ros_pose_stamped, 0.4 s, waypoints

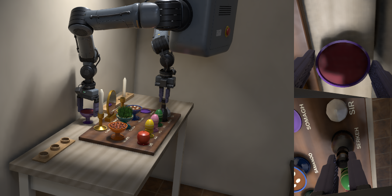R 203 -86 129, 0 0 -100, -97 -26 0, 21. L 490 164 57, 0 0 -100, 100 -1 0, 94. Base. Camera -578 1336 634, 50 -81 -30, -84 -54 7
right_pose: {position: {x: 0.2026, y: -0.0861, z: 0.1288}, orientation: {x: 0.793, y: -0.609, z: 0.000, w: 0.002}}
right_gripper: {position: 0.0205}
left_pose: {position: {x: 0.4904, y: 0.1639, z: 0.0575}, orientation: {x: 0.710, y: 0.704, z: 0.000, w: 0.000}}
left_gripper: {position: 0.0940}
base: {forward: 0.0000, left: 0.0000, turn_left: 0.000}

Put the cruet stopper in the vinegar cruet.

right_pose: {position: {x: 0.2026, y: -0.0861, z: 0.1188}, orientation: {x: 0.793, y: -0.609, z: 0.000, w: 0.001}}
right_gripper: {position: 0.0109}
left_pose: {position: {x: 0.4905, y: 0.1651, z: 0.0571}, orientation: {x: 0.710, y: 0.704, z: 0.000, w: 0.000}}
base: {forward: -0.0002, left: 0.0002, turn_left: 0.000}
